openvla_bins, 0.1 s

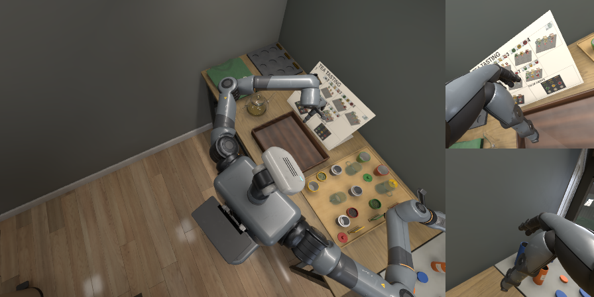R 934 304 868, 66 25 71, 65 28 -71, 96, tips 17 -13 122, 29 106 123, 6 107 125, -13 40 67. L 455 -175 1045, 4 41 91, -76 61 -24, 96, tips 17 13 122, 29 -106 123, 6 -107 125, -18 -107 121. Base. Camera 2000, -4 -41 -91

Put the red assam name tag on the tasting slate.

128 127 137 137 125 145 255 128 128 128 128 128 128 128 128 128 128 128 128 128 128 128 128 128 128 255 128 128 128 128 128 128 128 128 128 128 128 128 128 128 128
